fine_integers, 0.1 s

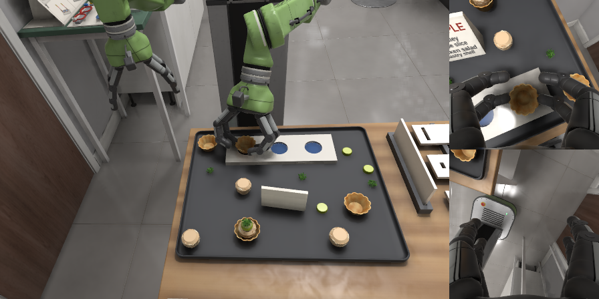R 400 -217 987, 0 0 -100, 42 -91 0, 126, tips 18 -74 147, 18 74 147, -18 74 147, -18 -74 147. L 512 21 912, 50 -18 -85, -34 -94 0, 38, tips 18 27 130, 18 -27 131, -18 -28 131, -18 28 131. Base. Camera 961 86 1413, -66 -15 -73, -12 99 -10
40037,-21653,98658,-30643,-6812,-49,12610,1842,-7383,14667,1842,7364,14674,-1842,7364,14674,-1842,-7365,14673,51157,2124,91213,28866,-5027,8236,3818,1842,2674,13032,1842,-2745,13070,-1842,-2796,13067,-1842,2787,13061,0,0,0

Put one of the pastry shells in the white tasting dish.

40055,-21654,98649,-30650,-6813,-57,12610,1842,-7381,14669,1842,7362,14675,-1842,7362,14675,-1842,-7362,14674,51160,2100,90856,28852,-5022,8253,3815,1842,2632,13033,1842,-2766,13048,-1842,-2101,12867,-1842,2123,12871,9,-11,-1
